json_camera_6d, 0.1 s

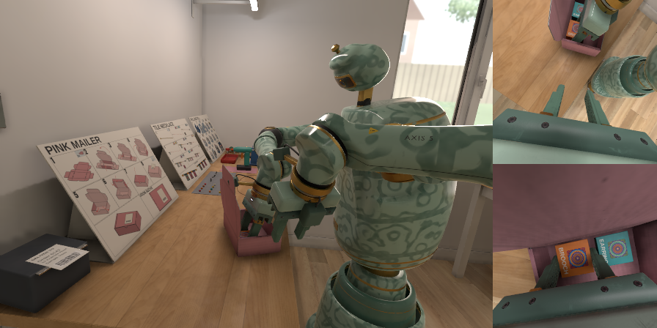R -3 198 695, -36 93 12, -29 -23 93, 54. L 81 134 501, -17 78 60, 95 -3 31, 40. Base. Camera 377, 5 -97 -24
{"right": {"position": [-0.003, 0.198, 0.695], "rotation": [-0.889, -0.296, -0.348, -0.287, -0.232, 0.930], "gripper": 0.054}, "left": {"position": [0.081, 0.134, 0.501], "rotation": [-0.262, -0.628, 0.733, 0.949, -0.030, 0.313], "gripper": 0.040}, "base": [0.000, 0.000, 0.000]}

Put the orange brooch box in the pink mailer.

{"right": {"position": [-0.003, 0.199, 0.695], "rotation": [-0.889, -0.298, -0.349, -0.287, -0.232, 0.929], "gripper": 0.048}, "left": {"position": [0.081, 0.134, 0.501], "rotation": [-0.262, -0.628, 0.733, 0.949, -0.030, 0.313], "gripper": 0.040}, "base": [0.000, 0.000, -0.001]}
